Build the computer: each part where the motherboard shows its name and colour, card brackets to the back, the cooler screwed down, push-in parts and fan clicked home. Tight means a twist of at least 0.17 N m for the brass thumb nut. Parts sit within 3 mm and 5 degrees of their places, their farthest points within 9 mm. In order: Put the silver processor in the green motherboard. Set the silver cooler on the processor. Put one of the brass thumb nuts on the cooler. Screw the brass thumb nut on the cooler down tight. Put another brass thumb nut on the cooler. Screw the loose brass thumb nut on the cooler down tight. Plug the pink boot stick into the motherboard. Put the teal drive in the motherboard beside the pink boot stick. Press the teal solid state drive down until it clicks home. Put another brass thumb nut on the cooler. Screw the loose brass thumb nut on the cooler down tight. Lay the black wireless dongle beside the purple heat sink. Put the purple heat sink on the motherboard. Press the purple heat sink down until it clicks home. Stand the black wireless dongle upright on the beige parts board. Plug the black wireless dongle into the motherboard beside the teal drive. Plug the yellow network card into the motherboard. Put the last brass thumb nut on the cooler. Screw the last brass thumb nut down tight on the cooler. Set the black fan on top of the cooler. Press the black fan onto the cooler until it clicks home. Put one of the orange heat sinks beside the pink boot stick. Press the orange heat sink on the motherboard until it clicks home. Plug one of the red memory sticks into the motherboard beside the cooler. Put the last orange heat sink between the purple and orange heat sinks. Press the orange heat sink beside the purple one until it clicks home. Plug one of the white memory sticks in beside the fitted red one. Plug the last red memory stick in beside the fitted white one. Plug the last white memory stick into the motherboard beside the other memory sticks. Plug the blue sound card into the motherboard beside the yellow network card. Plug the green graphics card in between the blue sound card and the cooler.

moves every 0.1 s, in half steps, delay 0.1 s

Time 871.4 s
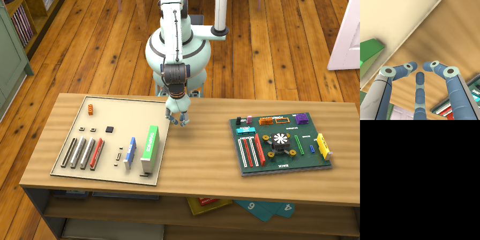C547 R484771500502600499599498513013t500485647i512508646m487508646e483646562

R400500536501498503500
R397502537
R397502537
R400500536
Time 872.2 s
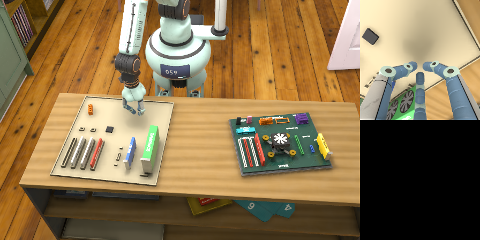C547 R440771517501600499599499515013t500485647i512508646m487508646e462643570

R400502536502498501500
R400500536
R398500535499498502500
R400502536
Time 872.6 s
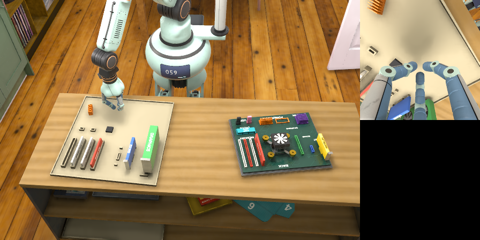C547 R417771525502600499599498516013t500485647i512508646m487508646e451645573

R400504536
R405506533
R420516529
R445526519
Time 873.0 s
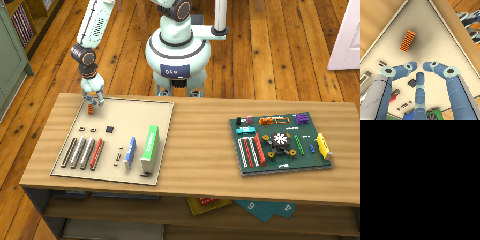C547 R395772533501600499599499516013t500485647i512508646m487508646e440649576

R470526510
R488522504
R497512501
R500504500
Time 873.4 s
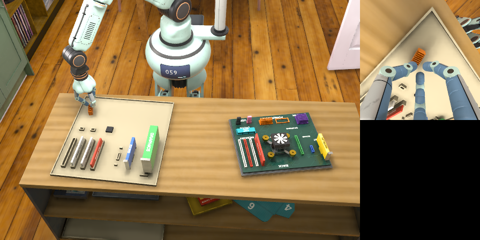C547 R387777536501600499599499516013t500485647i512508646m487508646e434653576

R500500500
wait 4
R501498498
hold
hold
